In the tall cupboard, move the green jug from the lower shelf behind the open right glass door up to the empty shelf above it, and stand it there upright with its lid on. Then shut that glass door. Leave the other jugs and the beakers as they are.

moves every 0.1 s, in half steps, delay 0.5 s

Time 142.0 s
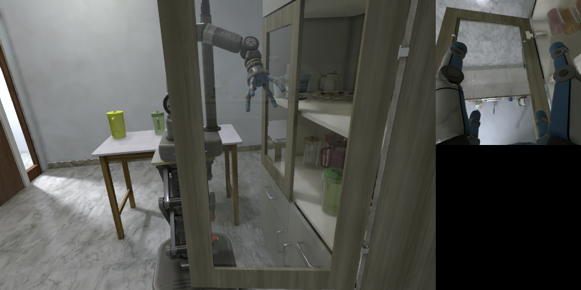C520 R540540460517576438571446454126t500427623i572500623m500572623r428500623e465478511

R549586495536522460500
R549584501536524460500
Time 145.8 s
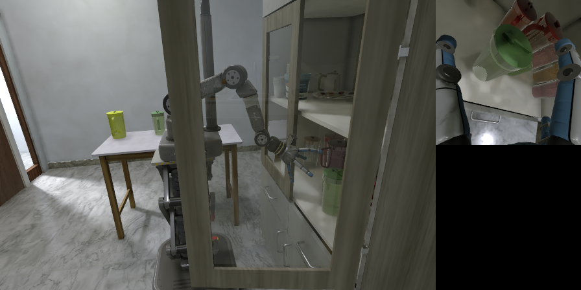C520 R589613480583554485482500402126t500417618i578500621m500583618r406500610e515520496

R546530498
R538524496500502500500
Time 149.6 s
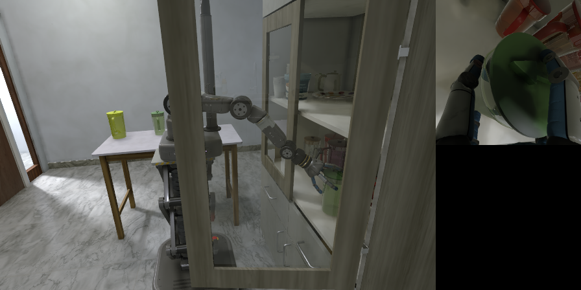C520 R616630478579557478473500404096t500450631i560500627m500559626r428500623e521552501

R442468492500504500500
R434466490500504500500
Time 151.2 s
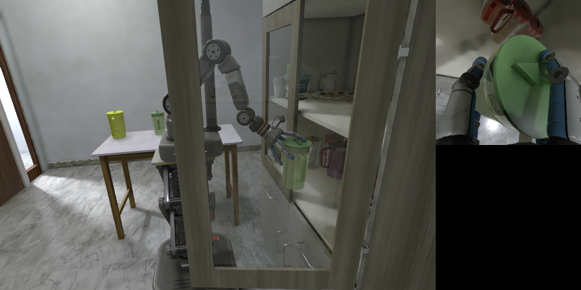C520 R568588471577557472465501406096t500454631i559500627m500563626r427500623e499496497

R500384500
R499384498500502500500
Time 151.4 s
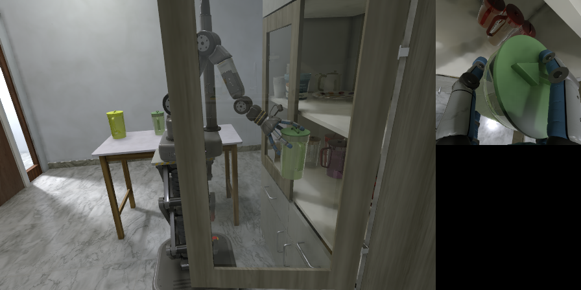C520 R566576471577557471465501406096t500454631i559500627m500563626r427500623e490488500

R498384499
R500384500
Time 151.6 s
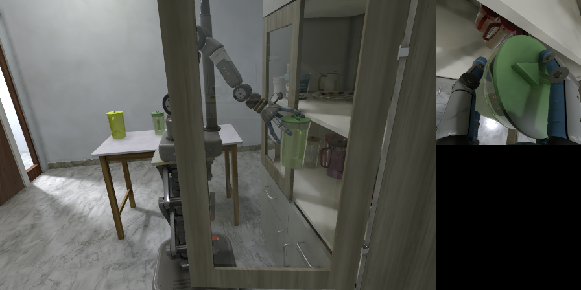C520 R566567470577557471465500406096t500454631i559500627m500563626r427500623e481483503

R510388501501498498500
R524394503
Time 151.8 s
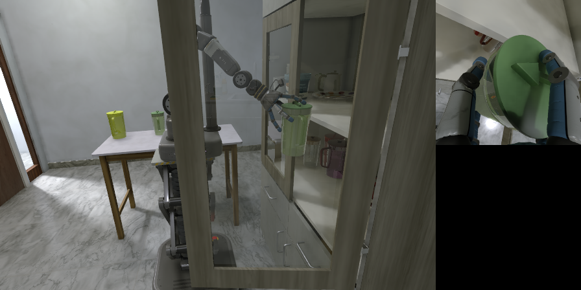C520 R566552470577557471464500407096t500454631i559500627m500563626r427500623e473480506

R548416505498496499500
R573444508498492499500
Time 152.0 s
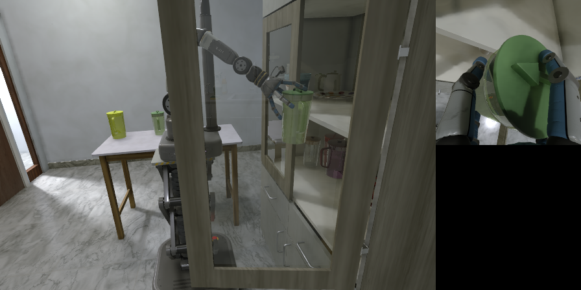C520 R566542470576558470464500407096t500454631i559500627m500563626r427500623e466478509

R591474508500492500500
R599494511501492498500
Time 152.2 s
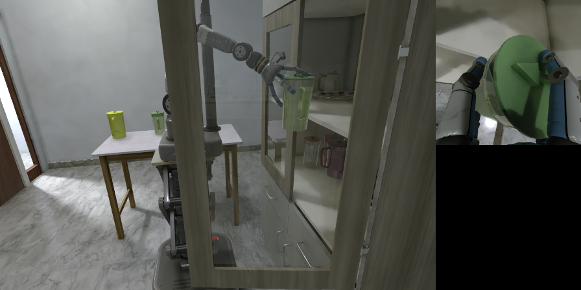C520 R566530470576558470464500407096t500454631i559500627m500563626r427500623e462477511

R595504509499492498500
R584504511499492498500
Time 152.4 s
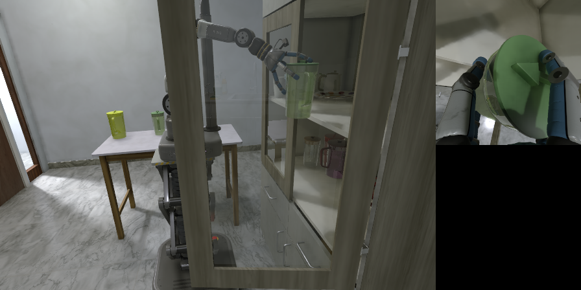C520 R570516470577557471464500407096t500454631i559500627m500563626r427500623e462477511

R570504509499494498500
R558504508499494498500
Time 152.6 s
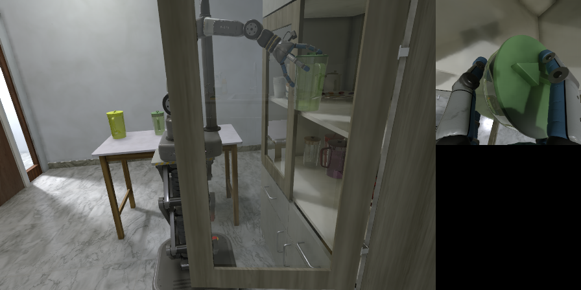C520 R576513471577558473466500406096t500454631i559500627m500563626r427500623e468478509

R548510505
R538516504501496498500
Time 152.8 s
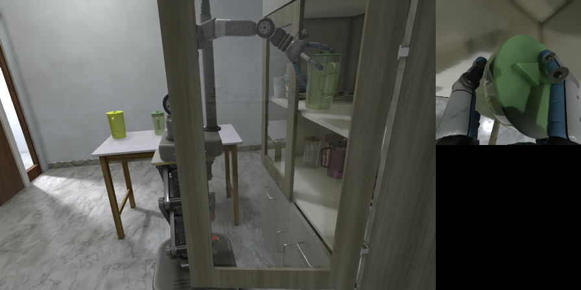C520 R590512472578558476470500405096t500454631i559500627m500563626r427500623e478481506

R522522504
R508524502
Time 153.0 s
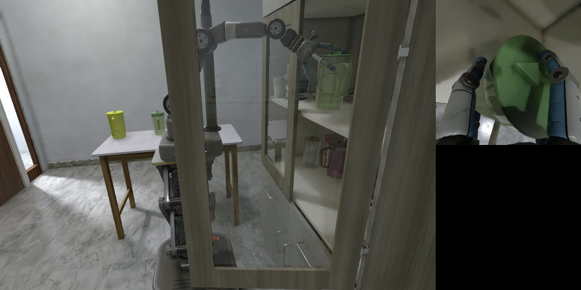C520 R599513473578558477472500404096t500454631i559500627m500563626r427500623e487486505

R499514502
R498502501
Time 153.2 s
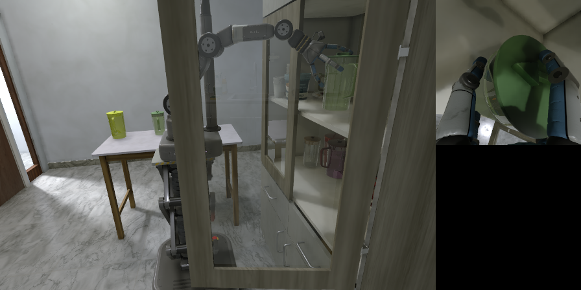C520 R605514474579558479474500403096t500454631i559500627m500563626r427500623e493490503

hold
hold
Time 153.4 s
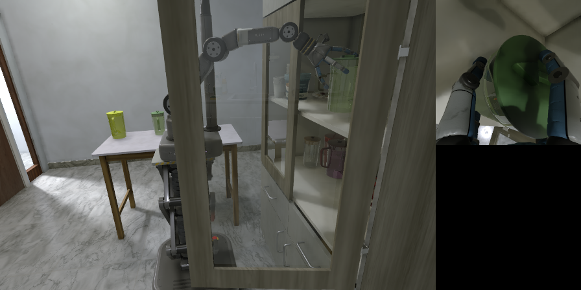C520 R609517474579558480475500403096t500454631i559500627m500563626r427500623e498494503

hold
R494500500
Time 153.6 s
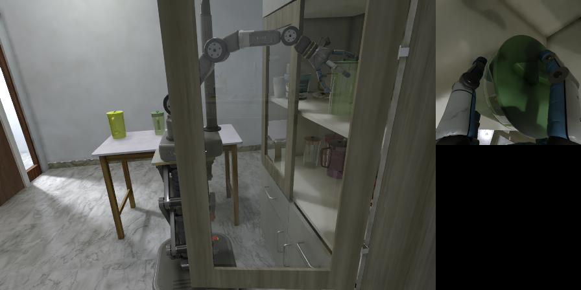C520 R610520474579558480475500403096t500454631i559500627m500563626r427500623e499495502

R492504500
R494506500
R496508501
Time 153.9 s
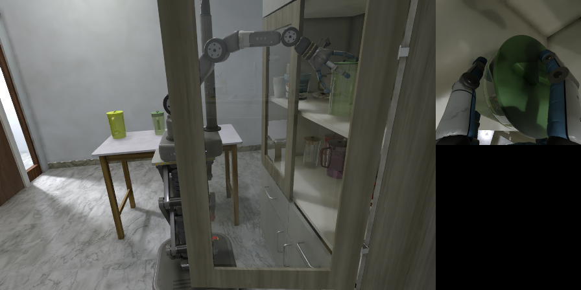C520 R610520474579558480475500403096t500454631i559500627m500563626r427500623e499495502

R498510501
R498510501
R496508501
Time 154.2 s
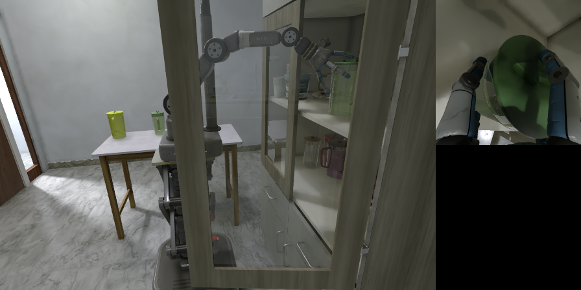C520 R610520474579557480475500403096t500454631i559500627m500563626r427500623e499495502

R498496501
hold
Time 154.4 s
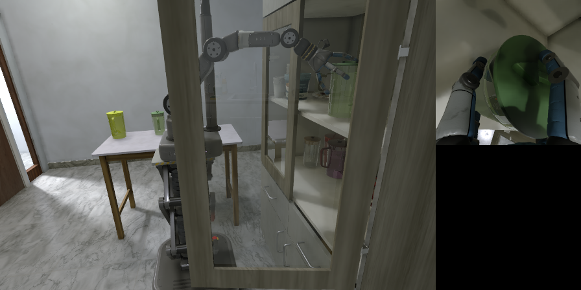C520 R610521474579557480475500403096t500454631i559500627m500563626r427500623e498494502

Rr503500501
R496496501m500487502
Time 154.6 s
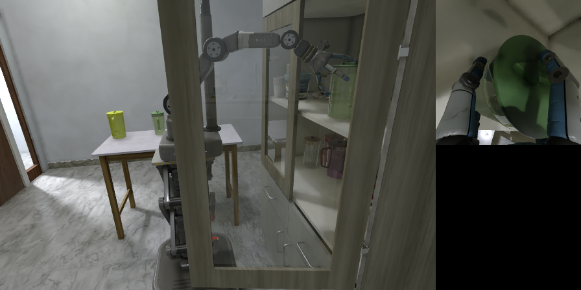C520 R610522474579557480475500403096t500454631i559500627m500563626r427500623e498494503

hold
Rr502500501
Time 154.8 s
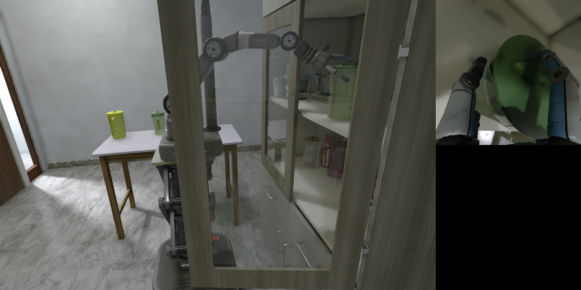C520 R610523474580557480475500403096t500454631i560500627m500563626r427500623e498494503

Rt500496500i502500501m500498502r495500498
Rt500484497i503500500m500507498r490500495
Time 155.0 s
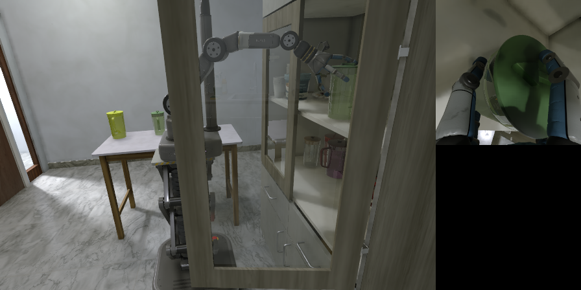C520 R610523474579557480475500403096t500454631i560500627m500563626r427500623e499494503

Rt500483496i509500497m500510496r490500495
Rt500483496i511500497m500510497r490500495
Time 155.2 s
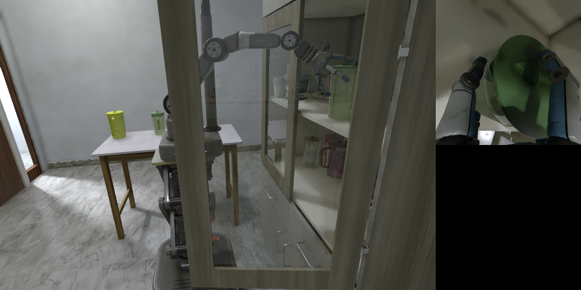C520 R610523474579557480475500403096t500454631i560500627m500563626r428500623e498494503

Rt500485495i510500496m500510496r491500494
Rt500488495i510500496m500509496r491500494
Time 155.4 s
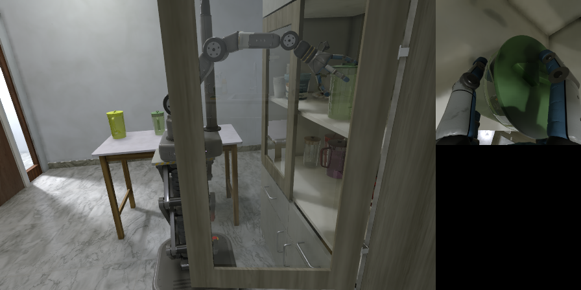C520 R610523474579557480475500403096t500454631i560500627m500563625r427500623e498494503

Rm500509496r493500495
Rt500493496m500506497r493500495
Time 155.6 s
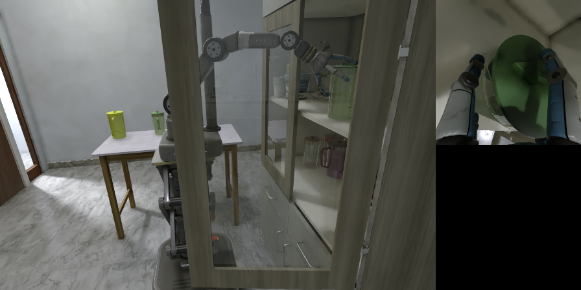C520 R610523474579557480475500403108t500445630i562500627m500566625r422500620e498494503

Rt500492495m500503498
Rt500492495i502500499m500501499
